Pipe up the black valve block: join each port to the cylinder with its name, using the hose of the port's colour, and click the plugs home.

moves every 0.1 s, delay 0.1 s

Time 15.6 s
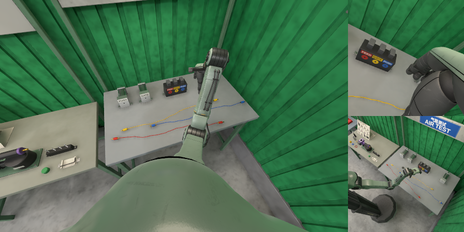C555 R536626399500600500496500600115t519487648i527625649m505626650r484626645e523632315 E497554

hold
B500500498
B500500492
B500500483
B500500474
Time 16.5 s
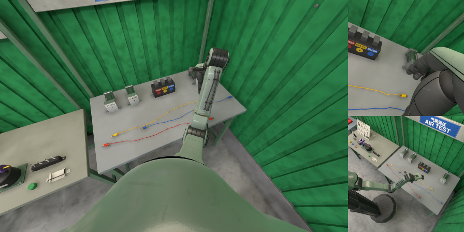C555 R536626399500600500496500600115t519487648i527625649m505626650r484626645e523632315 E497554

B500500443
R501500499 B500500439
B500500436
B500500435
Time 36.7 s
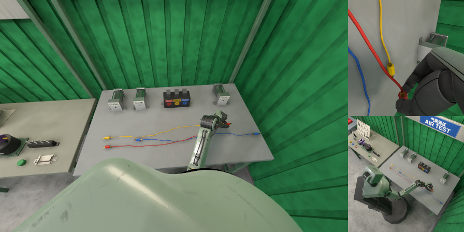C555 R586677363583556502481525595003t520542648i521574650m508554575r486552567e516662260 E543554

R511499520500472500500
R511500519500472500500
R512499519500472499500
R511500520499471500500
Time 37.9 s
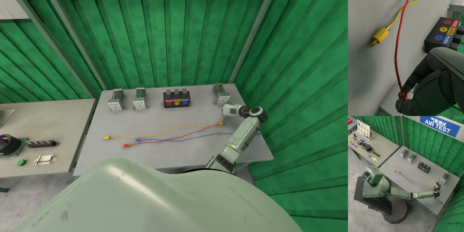C555 R597675394528554579405528514003t520542648i521574650m508554575r486552567e552641287 E543554

R499500511t500511497i502486496
R500500507500499500500t500508498i502489497
Rt499504499i501493498
hold
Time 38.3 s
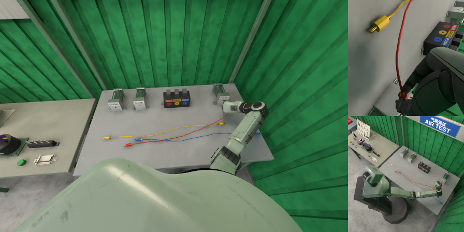C555 R597675399524555580404528510003t520541648i521574650m508554575r486552567e554638291 E543554

Ri501493498
hold
R499501501
R499507505501501500500
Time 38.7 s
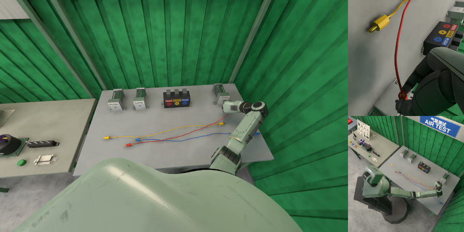C555 R597675399524555580404528510004t520541648i521574650m508554575r486552567e554638291 E543554

R498512508502501500500
R498514508502501500500
R498513508502501500500
R498510508502501500500
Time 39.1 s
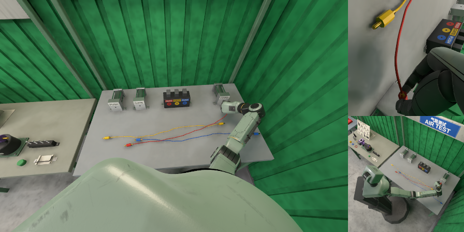C555 R597680402525553581405527512004t520541648i521574650m508554575r486552567e553638292 E543554

R498507508
R499503507501501500500
R499501506
R499501505
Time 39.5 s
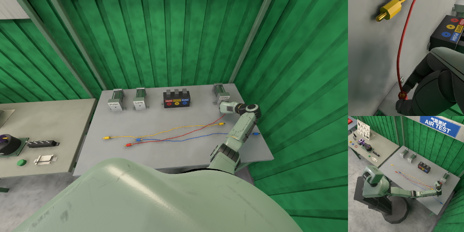C555 R596683406526551582405527514004t520541648i521574650m508554575r486552567e553637293 E543554

R500500506
R500499506
R499499505
hold
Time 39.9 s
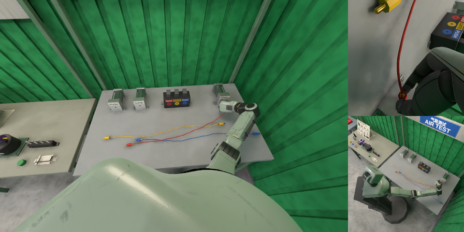C555 R596683408526551582405527514004t519541648i521574650m508554575r486552567e554635295 E543554

Rt501506498i501493498
Rt502508498i501491498
hold
R500500502t502509498i502490497m500499501r500499501
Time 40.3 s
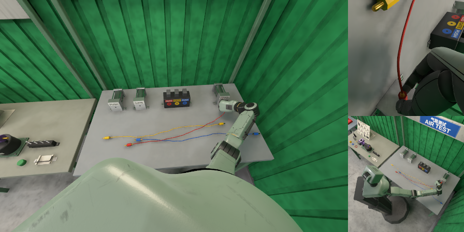C555 R596683408526551582405527514004t519541648i521573650m508554575r486552567e554635295 E543554

R501499505t502518494i503481493m500499502r500499502
R501499508t503529488i505471487
R500499511t504537483i506465483
R500498513t505541480i507461480m500501499r500500499
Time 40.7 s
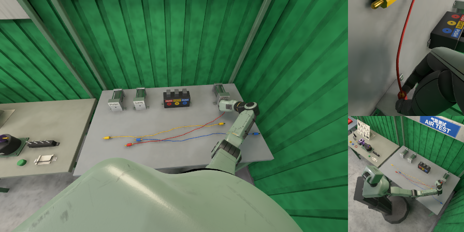C554 R596683410526551582405527514002t520542648i523572649m508553577r486551569e555633298 E543554

R500498512500500500500t507544477i507457475
R500497514t507545476
R501498515t506545476r500501499
R501498516
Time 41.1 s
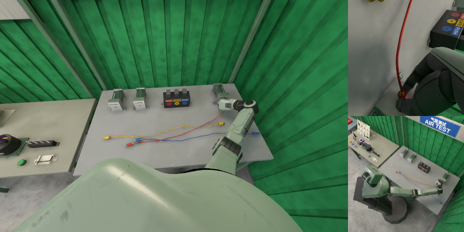C554 R595682413526552581404527513001t521543648i522572649m508554576r486551568e555631301 E543554

R500497513
hold
hold
R501498509
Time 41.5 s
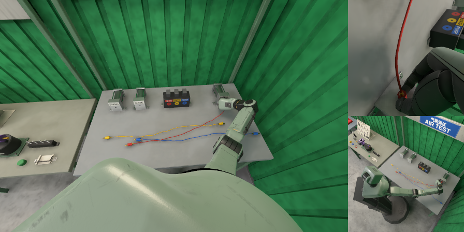C554 R595683414526553581404527513001t521542648i522572649m508554576r486552567e555631301 E543554

R502498504
R503499501
R503499499
hold
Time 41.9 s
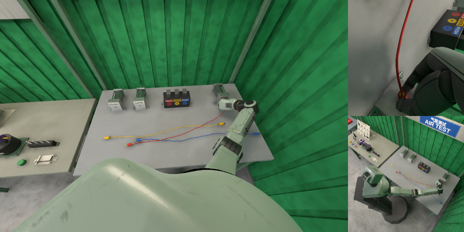C555 R596683412526552581405527513001t519542648i522572649m508554576r486552567e555632298 E543554

R502499500
R503498500
hold
hold
R502499499t505534484i506465483
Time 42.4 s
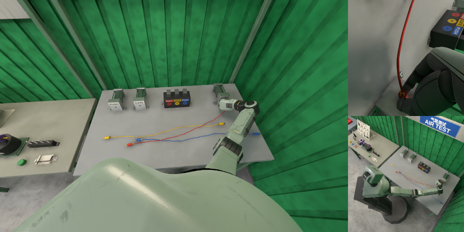C555 R596683411526552582404527513001t519543648i522573649m508554576r486552567e556632298 E543554

Rt502512496i502487496
R500499498t500499500i499500500
R499499498i499500500
Ri500500499
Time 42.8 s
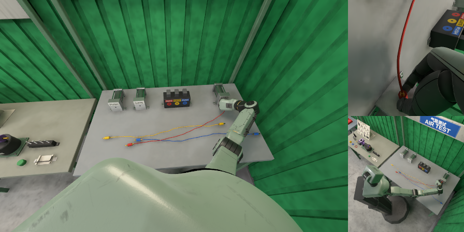C555 R596683411526552582405527513004t518541648i521575650m508554576r486552567e555632298 E543554

Rt501500500i500500499
Rt501498500i500502500
Rt501491500i499506500m500499503r500498503
Rt501488500i499509500m500499504r500497507
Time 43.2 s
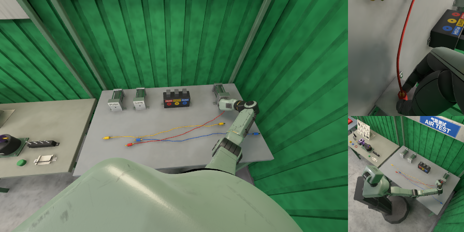C555 R596682411526551582405527514006t519540648i521577650m508554576r486552567e555633298 E543554

Rt501491500i499507500m500500507r500497509
Rt500496501i499502501m500500507r500498508
R500495496i500498501m500500507r500499505
R500487489i500497500m500498505r500500503
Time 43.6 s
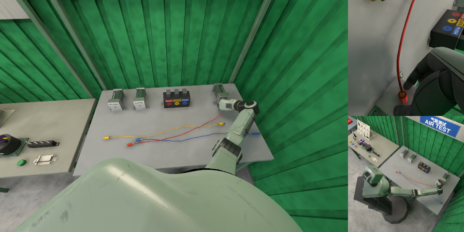C555 R596682411526552582405527514020t520530648i520585650m508553584r487548577e555633297 E543554

R500482484500503501500t500501500m499499504r500500502
R498481481500508502500
R497482480500512502500
R495486480501516503500
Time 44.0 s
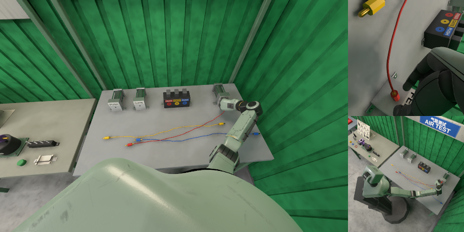C555 R596675403532552579406525521017t520530649i520582650m508552589r487548579e549642289 E543554

R492490479501520504500
R490493478501522505500m500500501
R487496478502524505500
R485500476503527505500
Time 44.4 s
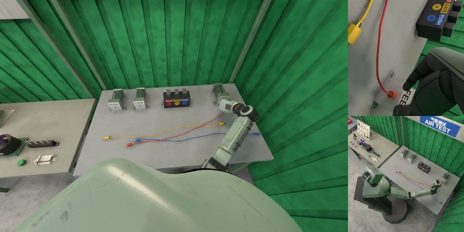C555 R593670393551554567415519549017t520531649i520582650m508552589r487548580e536653277 E543554

R485503476504528505500
R486503478504527504500
R486504479504526503500
R487507480504525503500
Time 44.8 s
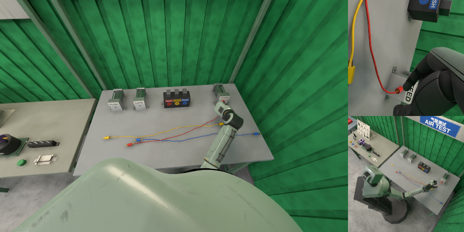C555 R587671382570556544441510580017t520531649i520582650m508552589r487548580e522661265 E543554

R488509481504523503500
R489512483504522503500
R491518486504521502500
R493522490503518501500
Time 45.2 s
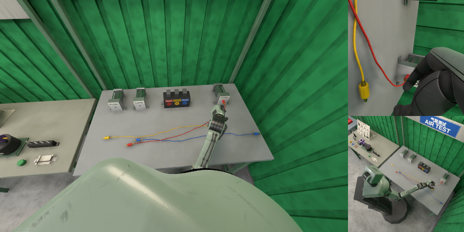C555 R583676373579557521472503596017t520531649i520582650m508552589r487548580e514663257 E543554

R495523494502512501500
R498521497501506500500
R499516498
R500509499
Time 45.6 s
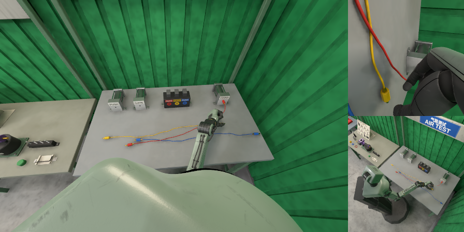C555 R581685370581557510487500599017t520531649i520582650m508552589r487548580e512664255 E543554

R500504500
hold
hold
hold
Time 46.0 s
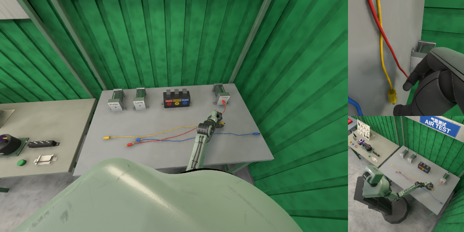C555 R581687370581557510487500599017t520531649i520582650m508552589r487548580e512664255 E543554

R501506500t500502500i500499500
R501513500t500505500i500496500
R501515500500501500500
R500511500t500505500i500496500
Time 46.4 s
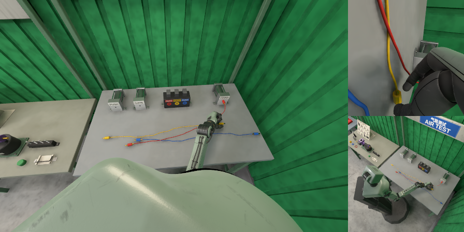C555 R581691370581557510488500599012t520534649i520580650m508552589r487548580e512664254 E543554

R500506500t500504500i501495500
Rt500504500
R500500500t500504500i501495500
Rt499504500i500495500
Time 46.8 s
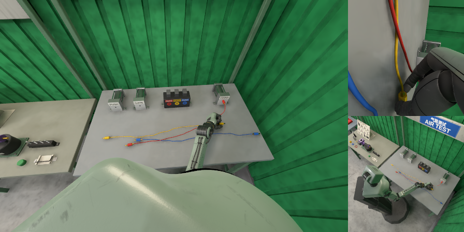C555 R581693370581557510488500599005t520539649i521576650m508552589r487548580e512664254 E543554

Rt499504500i500495500
Rt500501500i500498500
Rt501507498i501493498m500500498r500500499
Rt502513495i502487495m500500496r500500496
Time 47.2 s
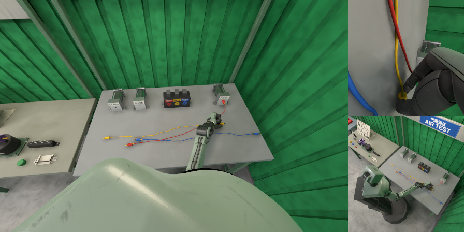C555 R581693370581557510488500599003t519540649i521574651m508552589r487548579e512664254 E543554

Rt502514495i502486495
Rt501508497i501492497m500500496r500500496
R500499500t501505498i501494498m500500496r500500497
R499490500500499500500r500500497
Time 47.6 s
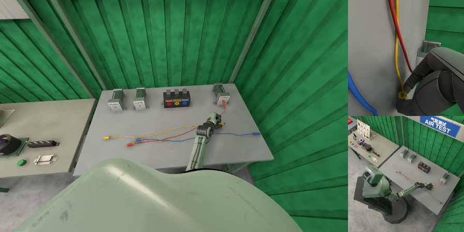C555 R581693370581557510488500599002t519541648i521573650m508552584r487548575e512664254 E543554

R497480500500497500500t501506499m500500496r500501497
R489473500500492500500m500500496r500501497
R478472501500486500500
R466478502500481500500t501508498i501493498m500500496r500501497
